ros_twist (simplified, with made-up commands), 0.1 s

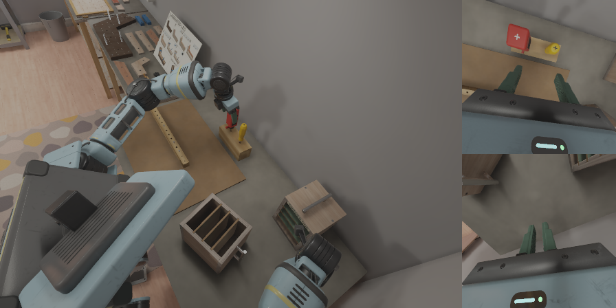R 661 -191 183, 0 -1 -100, 100 8 0, 14. L 614 421 259, 27 9 -96, 32 -95 0, 66. Base. Camera 365 -263 944, 24 56 -79, 96 -25 11

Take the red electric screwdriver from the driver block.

right_twist: {linear: {x: 0.000, y: 0.000, z: 0.000}, angular: {x: 0.00, y: 0.00, z: 0.00}}
right_gripper: {position: 0.014}
left_twist: {linear: {x: 0.051, y: 0.172, z: -0.032}, angular: {x: 0.08, y: -0.12, z: -0.09}}
left_gripper: {position: 0.066}
cmd_vel: {linear: {x: 0.000, y: 0.000}, angular: {z: 0.00}}
